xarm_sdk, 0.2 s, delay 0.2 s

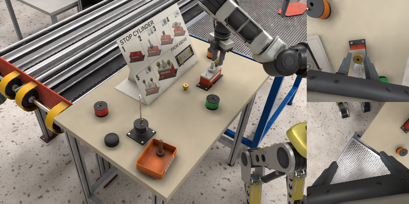R 402 -32 1092, 0 0 -100, 0 100 0, 110. L 391 292 891, 0 1 -100, -93 -37 0, 32. Base. Camera -681 773 1699, 72 -12 -68, -17 -99 0
right.set_servo_cartesian([401.9, -32.1, 1092.0, 180.0, 0.0, 180.0])
right.set_gripper_position(850)
left.set_servo_cartesian([391.0, 291.5, 891.5, 180.0, 0.3, -68.4])
left.set_gripper_position(250)
base.move(0.0, 0.0, 0.0)

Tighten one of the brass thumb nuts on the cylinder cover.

right.set_servo_cartesian([401.9, -32.1, 1092.1, 180.0, 0.0, 180.0])
left.set_servo_cartesian([390.8, 291.5, 891.5, 180.0, 0.3, -68.5])
left.set_gripper_position(3)
base.move(-0.2, 0.0, 0.0)
